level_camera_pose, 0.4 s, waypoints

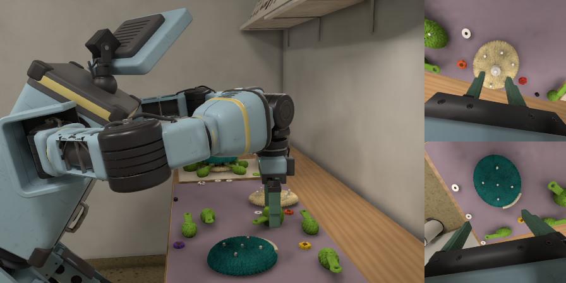R 115 302 772, 0 100 -1, 6 1 100, 110. L 177 340 1160, 0 100 0, -13 0 99, 44. Base. Camera 440, -1 19 98, 100 3 0
R529576443500600499506501600110 L544585540500600500487500599044 B500500500

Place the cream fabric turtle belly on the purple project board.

L545596541500600500487500599044
